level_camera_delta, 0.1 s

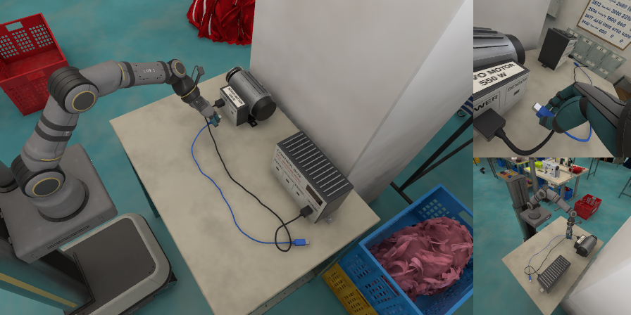R -48 866 712, 27 94 20, 60 0 -80, 13, tips 14 25 105, 17 51 106, 3 52 104. Base. Camera 925, 3 84 54, 100 -3 0

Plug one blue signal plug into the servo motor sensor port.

R500500500500500500487t501508498i500493497m500500500
